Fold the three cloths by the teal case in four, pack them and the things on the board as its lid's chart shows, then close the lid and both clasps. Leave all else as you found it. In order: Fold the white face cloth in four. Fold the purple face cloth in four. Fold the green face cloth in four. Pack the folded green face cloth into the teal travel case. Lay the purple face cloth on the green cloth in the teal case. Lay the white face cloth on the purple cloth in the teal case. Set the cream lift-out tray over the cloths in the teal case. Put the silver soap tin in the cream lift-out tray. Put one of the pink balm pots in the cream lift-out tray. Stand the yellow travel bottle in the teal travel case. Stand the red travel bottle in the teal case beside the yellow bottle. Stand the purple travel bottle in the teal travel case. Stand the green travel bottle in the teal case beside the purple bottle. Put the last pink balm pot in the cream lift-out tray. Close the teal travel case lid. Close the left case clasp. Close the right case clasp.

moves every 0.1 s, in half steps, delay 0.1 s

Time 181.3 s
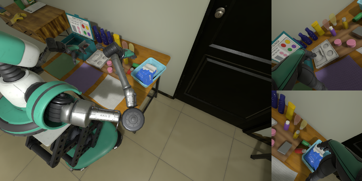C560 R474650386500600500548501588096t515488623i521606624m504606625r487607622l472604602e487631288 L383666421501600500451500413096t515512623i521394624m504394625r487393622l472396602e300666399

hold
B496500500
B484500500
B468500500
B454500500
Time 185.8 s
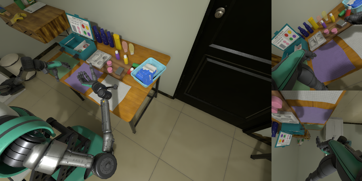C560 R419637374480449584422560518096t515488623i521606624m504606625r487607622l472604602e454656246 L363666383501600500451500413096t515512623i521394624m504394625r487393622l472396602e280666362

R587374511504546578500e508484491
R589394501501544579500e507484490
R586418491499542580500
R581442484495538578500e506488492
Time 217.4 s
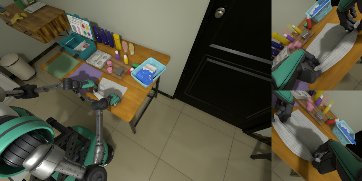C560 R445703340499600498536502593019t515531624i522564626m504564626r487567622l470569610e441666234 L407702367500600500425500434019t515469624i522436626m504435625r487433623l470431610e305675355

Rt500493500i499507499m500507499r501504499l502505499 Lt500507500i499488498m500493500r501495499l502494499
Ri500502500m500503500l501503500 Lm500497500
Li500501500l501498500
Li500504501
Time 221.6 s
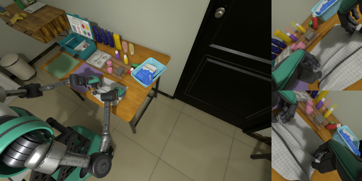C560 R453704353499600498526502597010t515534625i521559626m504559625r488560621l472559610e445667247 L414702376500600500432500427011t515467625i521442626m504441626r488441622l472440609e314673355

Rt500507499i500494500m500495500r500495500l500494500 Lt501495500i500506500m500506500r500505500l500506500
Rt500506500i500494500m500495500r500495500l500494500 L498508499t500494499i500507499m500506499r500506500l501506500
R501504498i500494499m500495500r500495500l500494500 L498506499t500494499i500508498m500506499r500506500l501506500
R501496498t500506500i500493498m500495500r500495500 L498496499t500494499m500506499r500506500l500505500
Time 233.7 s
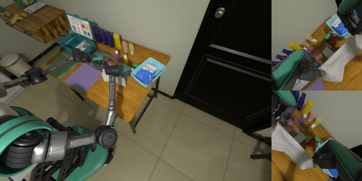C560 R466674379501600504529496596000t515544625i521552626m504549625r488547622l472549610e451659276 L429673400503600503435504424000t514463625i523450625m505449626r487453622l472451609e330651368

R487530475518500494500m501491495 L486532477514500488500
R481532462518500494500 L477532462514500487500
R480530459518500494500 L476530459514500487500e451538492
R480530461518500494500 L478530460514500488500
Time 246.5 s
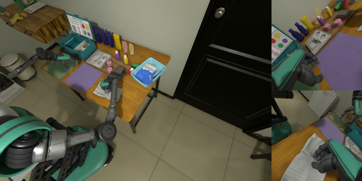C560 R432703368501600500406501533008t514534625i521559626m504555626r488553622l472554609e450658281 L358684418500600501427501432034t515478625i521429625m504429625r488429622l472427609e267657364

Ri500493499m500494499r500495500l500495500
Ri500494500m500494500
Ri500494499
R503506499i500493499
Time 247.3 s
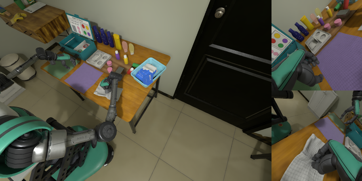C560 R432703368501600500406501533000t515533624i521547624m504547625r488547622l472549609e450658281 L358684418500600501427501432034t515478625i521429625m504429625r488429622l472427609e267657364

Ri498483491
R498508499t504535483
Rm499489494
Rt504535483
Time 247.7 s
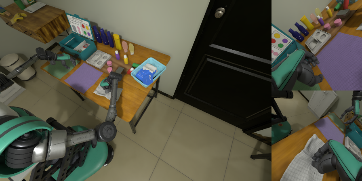C560 R432703368501600500406501533000t516535624i521550625m506548626r488547622l472549609e450658281 L358684418500600501427501432034t515478625i521429625m504429625r488429622l472427609e267657364

hold
Rt504535483i498480490
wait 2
R501498498
R501486498
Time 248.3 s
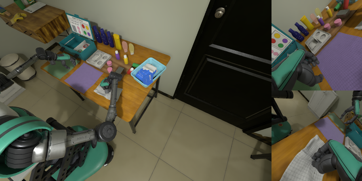C560 R432703368501600500406501533000t516535624i521550625m504548626r488547622l472549609e450658281 L358684418500600501427501432034t515478625i521429625m504429625r488429622l472427609e267657364

R500470500
R500456500
R500450500
R501450503
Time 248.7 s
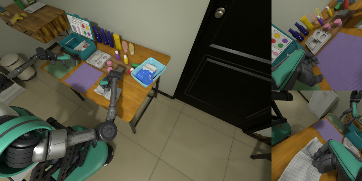C560 R432698368501600499406501533000t516536624i522550625m504547626r488547622l472549609e451657282 L358684418500600500427500432034t515478625i521429625m504429625r488429622l472427609e267657364

R501452503
R503452503500502500500
R503448503500504500500
R505448504501504503500
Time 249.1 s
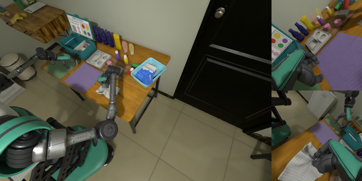C560 R433688369501600499406501534000t516536624i522550626m504547626r488547622l472549609e453654283 L358684418500600500427500432034t515478625i521429625m504429625r488429622l472427609e267657364

R508450506501506503500
R512456507499506502500
R517462511500508500500
R520470515500510500500
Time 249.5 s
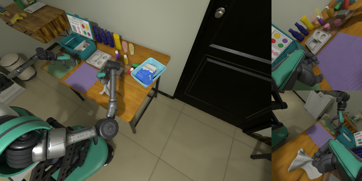C560 R435678370500600500407500537000t516536624i522550626m504547626r488547622l472549609e454651285 L358684418500600500427500432034t515478625i521429625m504429625r488429622l472427609e267657364

R530476517500512500500
R536482517500512500500
R537488516500510500500
R529494512500508500500
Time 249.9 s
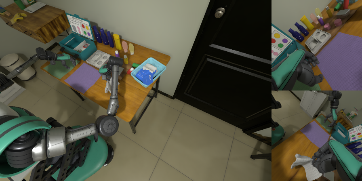C560 R440673373500600500410500544000t516536624i522550626m504547626r488547622l472549609e455648287 L358684418500600500427500432034t515478625i521429625m504429625r488429622l472427609e267657364

R517496507
hold
hold
hold
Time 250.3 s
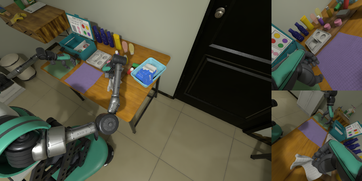C560 R444672375499600500412500548000t516536624i522550626m504547626r488547622l472549609e455646289 L358684418500600500427500432034t515478625i521429625m504429625r488429622l472427609e267657364

hold
hold
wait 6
R513502501501502498500
R523506503
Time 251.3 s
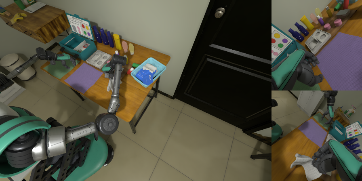C560 R444672375500600500412500548000t516536624i522550626m504547626r488547622l472549609e455647288 L358684418500600500427500432034t515478625i521429625m504429625r488429622l472427609e267657364

R519512506
R506518511499500497500
R488526519498500495500
R473530523498500495500
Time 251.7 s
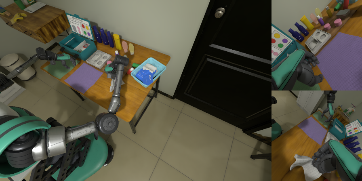C560 R448675376501600500412501548000t516536624i522550626m504547626r488547622l472549609e454646289 L358684418500600501427500432034t515478625i521429625m504429625r488429622l472427609e267657364

R466530525498500495500
R465530520497500492500
R466528518497500492500
R466528518498500495500
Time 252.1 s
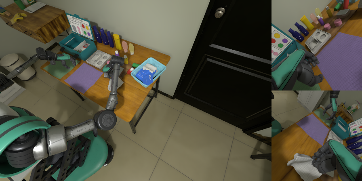C560 R442681381505600497413506548000t516536624i522550626m504547626r488547622l472549609e451648293 L358684418500600500427500432034t515478625i521429625m504429625r488429622l472427609e267657364

R466528518498502495500
R466530518497502492500
R466530518495500491500
R466528518495500491500
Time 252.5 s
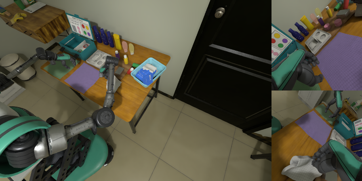C560 R435687385510599495413511549000t516536624i522550626m504547626r488547622l472549609e448650297 L358684418500600500427500432034t515478625i521429625m504429625r488429622l472427609e267657364

R465528520497500492500
R466528518498500490500
R466526518495500491500
R465526520495500491500
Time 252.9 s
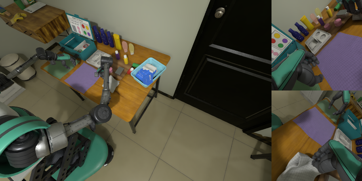C560 R427694389517598491414519548000t516536624i522550626m504547626r488547622l472549609e442651303 L358684418500600500427500432034t515478625i521429625m504429625r488429622l472427609e267657364

R463526521497500492500e478494526
R464524519499500493500
R470516515498500495500
R478512510
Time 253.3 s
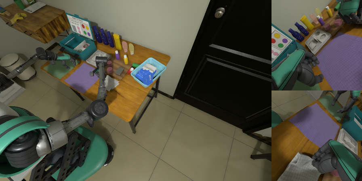C560 R421699393522597489415525547000t516536624i522550626m504547626r488547622l472549609e439650307 L358684418500600501427501432034t515478625i521429625m504429625r488429622l472427609e267657364

R489506506
hold
hold
hold
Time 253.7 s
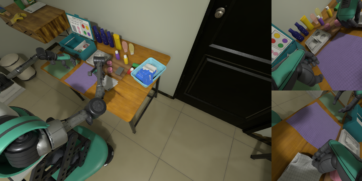C560 R418700394523597488416526547000t516536624i522550626m504547626r488547622l472549609e436650309 L358684418500600500427500432034t515478625i521429625m504429625r488429622l472427609e267657364

Rt503530486i497483492m501493495r499502500l500502500
R500498500t501513495i499498499m500505499r499511501l499509501
Rt499493500i499514500m500516500r499520501l498521501
Rt499485501i499519501m500521502r500521500l500519500
Rt499481502i499518500m501517500r501514499l501511499
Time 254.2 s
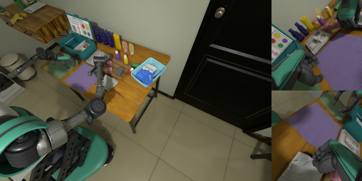C560 R418700394523597488416526547013t515533624i521561626m504561626r487565622l471566610e436650309 L358684418500600500427500432034t515478625i521429625m504429625r488429622l472427609e267657364

Rt500489501i499511500m500510500l501507499
Rt500497500i500503499m500504499l501504500
hold
hold
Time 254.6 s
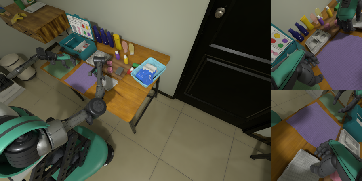C560 R418700394523597488416526547033t515522624i521571625m504571625r488571622l472573610e436650309 L358684418500600500427500432034t515478625i521429625m504429625r488429622l472427609e267657364

hold
R498498499
hold
R497498501
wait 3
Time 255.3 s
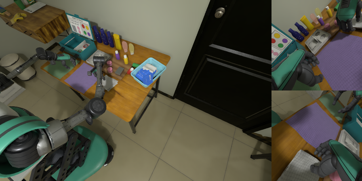C560 R417700394523597488416526547033t515522624i521570625m504571625r488571622l472573610e436650309 L358684418500600500427500432034t515478625i521429625m504429625r488429622l472427609e267657364

R498484499
R497470501
R494460504500504500500
R491460505502508501500
R491464505503516503500
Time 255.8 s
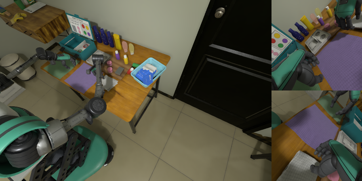C560 R417695395523597488416526548033t515522624i521570625m504571625r488571622l472573610e437648310 L358684418500600500427500432034t515478625i521429625m504429625r488429622l472427609e267657364

R493472501504522506500
R491478501506524507500
R490480498506524507500
R488482497506524507500
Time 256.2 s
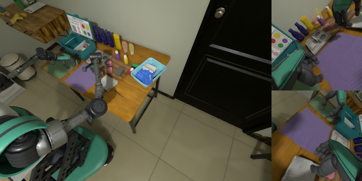C560 R415688395517598488424521561033t515522624i521570625m504571625r488571622l472573610e439649307 L358684418500600500427500432034t515478625i521429625m504429625r488429622l472427609e267657364

R488484497506524507500
R486486496506524507500
R487490495504524506500
R485492494504524506500
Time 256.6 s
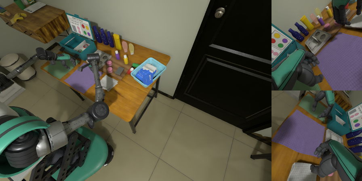C560 R412686395510599490435515575033t515522624i521570625m504571625r488571622l472573610e440652303 L358684418500600500427500432034t515478625i521429625m504429625r488429622l472427609e267657364

R486494492507524505500
R488496493505520504500
R492498494503514503500
hold
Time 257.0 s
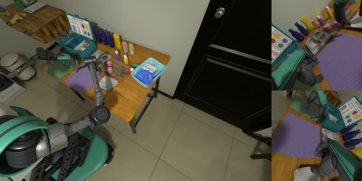C560 R409685394506599492447510584033t515522624i521570625m504571625r488571622l472573610e441655300 L358684418500600500427500432034t515478625i521429625m504429625r488429622l472427609e267657364

R498500499
hold
hold
R496500498502506501500t500499500i500501500m500501500r500501500l500501500 L500502500t500501500i500499500r500499500l500499500
R493500497502510501500 L500506500
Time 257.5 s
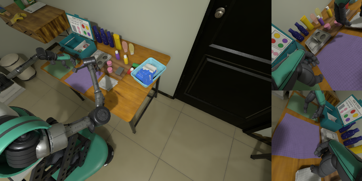C560 R408685393505600492449509585033t515522624i521570625m504571625r488571622l472573610e441655300 L358684418500600500427500432034t515478625i521429625m504429625r488429622l472427609e267657364

R490500498502516501500 L499510502
R488502497502522501500 L499512502
R486504498502524501500 L497514501
R486506496502524501500 L497516501
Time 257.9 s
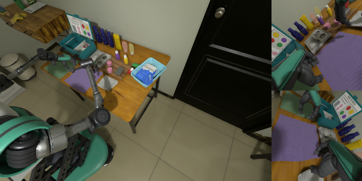C560 R406685393503600493463508592035t515522624i521571625m504572625r488572622l472574610e441657298 L358687419500600500427500432035t515478625i521428625m504429625r488428622l472426609e267657363

R486506498502524501500 L499516502
R486508496502524501500 L500514500
R486510498502524501500 L499514502499500502500
R488510497502524501500 L497514501
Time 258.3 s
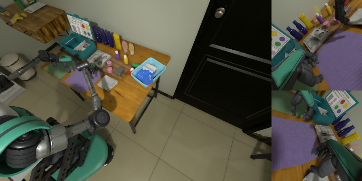C560 R403687393502600494477506597035t515522624i521571625m504572625r488572622l472574610e439659297 L358690419500600500427500432035t515478625i521428625m504429625r488428622l472426609e266658362

R487510499502524501500 L499514502
R487512499502522501500e494506499 L498514499
R487514499502522501500 L500514500
R490512498502524501500 L500514500
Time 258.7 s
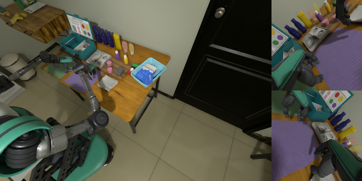C560 R401689393500600495496505600035t515522624i521571625m504572625r488572622l472574610e437662296 L357693419499600500427500431035t515478625i521428625m504429625r488428622l472426609e267659362

R488514497502524501500 L500514500
R489514500501524498500 L498514499
R487516499500524500500 L498516499
R489516500502524501500 L500516500
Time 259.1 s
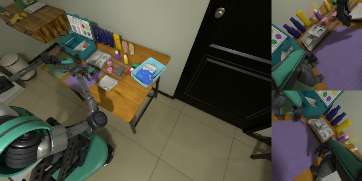C560 R398693392499600496514504599035t515522624i521571625m504572625r488572622l472574610e434665297 L357696419499600500427499432035t515478625i521428625m504429625r488428622l472426609e267660361

R489520500503524499500 L500514500
R489522500503524499500 L500514500
R492528499500522500500 L500514500
R494530499500520500500 L500514500
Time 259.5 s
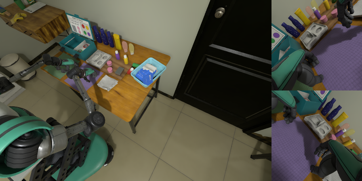C560 R396696392499600498529503596035t515522624i521571625m504572625r488572622l472574610e431667297 L357699420499600500427499432035t515478625i521428625m504429625r488428622l472426609e267660360

R496532500500512500500 L501510498
R498528499 L501508498
R500518500
hold
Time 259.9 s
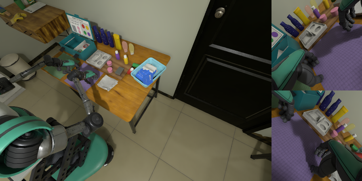C560 R396703392498600498535503593035t515522624i521571625m504572625r488572622l472574610e428669296 L357701419499600500427500432035t515478625i521428625m504429625r488428622l472426609e267661360

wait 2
R501500498 L500502500
R501504498 L500504500
R500506500 L498506499
R500506500 L498506499
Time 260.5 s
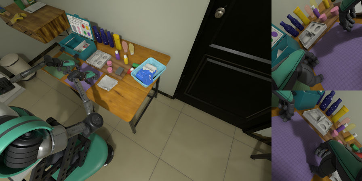C560 R396703392499600498535503594035t515522624i521571625m504572625r488572622l472574610e428669296 L357702419499600500427500431035t515478625i521428625m504429625r488428622l472426609e267661360

R500508500 L500506500
Ri500501500 L500508500
Lm500499500
hold
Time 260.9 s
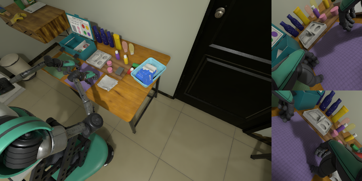C560 R396704392499600498535502594035t515522624i521571625m504571625r488572622l472574610e428669296 L357702419500600500427500431035t515479625i521428625m504429625r488428622l472426609e267661359

Ri500502501m500501501
hold
Li500501500
Rt500505500i500496500m500495500r500495500l500496500 Lt500494499i500504500m500504500r500505500l500506500
R501508498500500500500i500495500 Lt500494500
Rt500505500i500494500m500495500r500495500l500496500 Li500504500m500504500r500505500
Rt500504500i500494500m500495500r500495500l500495500 Lt500496500i500504500m500504500r500505500l500505500
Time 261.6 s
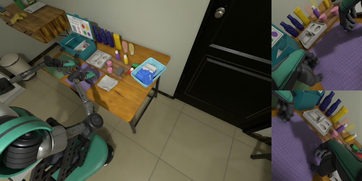C560 R396704393499600500535501594028t515525624i521568626m504567625r488568622l472570610e428670296 L358702420500600500427500431029t515474624i521430625m504431625r488432622l472431609e267661359

R501508498498500499500t500504500i500494500m500495500r500495500l500495500 Lt500495500i500504500m500504500r500505500l500505500
Rt500505500i500494500m500495500r500495500l500494500 Li500505500m500505500r500506500l500505500
Rt500505500i500494500m500495500r500495500l500494500 Lt500495500i500505500m500505500r500506500l500505500
Rt500505500i500493500m500495500r500495500l500494500 Lt500495500i500505500m500505500r500506500l500505500
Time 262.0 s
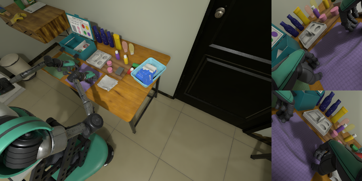C560 R396703392499600500535501594018t515529625i521562626m504562625r488562622l472564610e428670295 L357702419500600500427500431020t515470625i521434625m504436625r488438622l472437609e267661359

R501508498t500505500i500493499m500495500r500495500l500494500 Lt500495500i500505500m500505500r500506500l500505500
R501508498t500505500i500492499m500495500r500495500l501493499 Lt500495500i500505500m500505500r500506500l501505500
Rt500506500i500492499m500495500r500495500l501493499 Lt500494500i500506500m500505500r500506500l501505500
Rt500506500m500495500r500495500l500494500 L497506501t500494500i500506500m500505500r500506500l500505500
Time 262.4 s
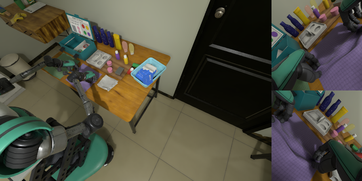C560 R395703392499600499535501594005t515535625i521553626m504555625r488555622l473555609e428670295 L358702419500600500427500432008t515464625i521440626m504443625r487447622l473444609e267661360

Rt500507499i500494499m500495500r500495500l500495500 Lt500494500i500506500m500505500r500506500l500505500
Rt500508499i500495499m500494500r500495500l500496500 L499508502t500494500i500506500m500505500l500505500
Rt500502499m500494500r500495500 Lt500493499i500507499m500506499l500504500
Rt501516495i499493498m501496498 Lt500494499i500508498m500506499
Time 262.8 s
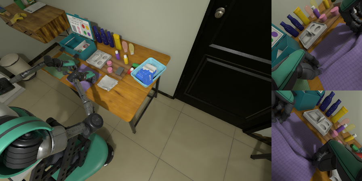C560 R395703392499600499535501594000t515537625i522550625m504551626r487550622l472549609e428670295 L358702419500600500427500432001t515462626i521445626m504447626r487452622l472449609e267661360

R503508499t503530487i498486494m501492495 Lt500495498m500502499
Rt505540480i497481491m501490494 Lt502482493i499510496m500505497
L496508498t503469486i498516493m501509495
Rt505536481 Lt505460479i497520490m501512494
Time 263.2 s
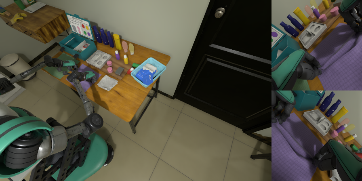C560 R395703392499600499535501594000t515542624i519548625m503551626r488547622l472549609e428670296 L358702419500600500427500432000t515462625i522448626m504447626r487453622l472451609e267661360

hold
Rm502489494 Lt504461480
hold
Rm503489494
hold
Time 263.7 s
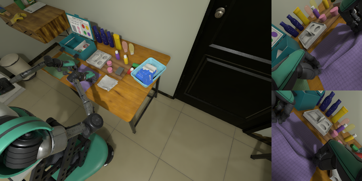C560 R395703392499600499535501594000t514543624i521548625m502550626r488547622l472549609e428670295 L358702419500600500427500432000t515460625i522447626m503447626r487453622l472451609e267661360

R502502501 L497502503
R502494501 L498494504
R502482501 L499482502
R500468500 L500468500
R498464499 L500462500
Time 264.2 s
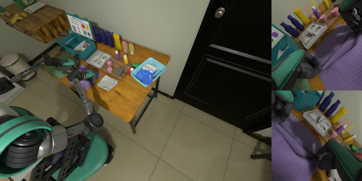C560 R396701392499600499535501594000t515543624i521549625m502551626r488547622l472549609e428669296 L357700419499600500427499431000t515456624i523446626m503450625r487453622l472451609e267661360

R498468499 L500468500
R500480500 L500482500
hold
L500498500
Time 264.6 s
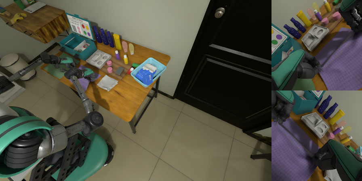C560 R395696392499600499535501594000t515543624i521549625m502551626r488547622l472549609e428668297 L358694419500600500427500431000t514455624i523445626m503450625r487453622l472451609e267659361

hold
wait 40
R500488500 L500488500
R500476500 L500476500
R502460501503500499500 L502462501
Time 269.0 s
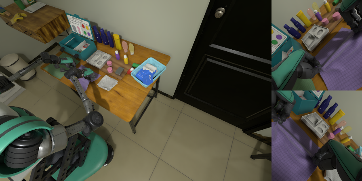C560 R395695392499600499535501594000t515543624i521549625m502551626r488547622l472549609e428668298 L358694419499600500427499432000t514455624i523446626m503449625r487453622l472451609e267659362

R501452503 L503452503
R503448503 L504446506
R506448507 L505448509
R510448513 L508450512499500497500
